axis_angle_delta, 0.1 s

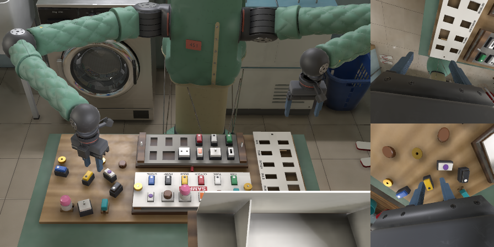R 791 -342 81, 0 1 -100, 40 92 0, 38. L 592 342 182, 0 0 -100, 7 -100 0, 90. Base. Camera 1801 -3 1232, -73 -3 -68, -6 100 2

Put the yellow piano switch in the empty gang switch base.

right position: 0.8 -2.1 -1.4; rotation: -0.10 -0.01 0.99 4.5
left position: 0.0 0.0 0.0
base: 0.0 0.0 0.0
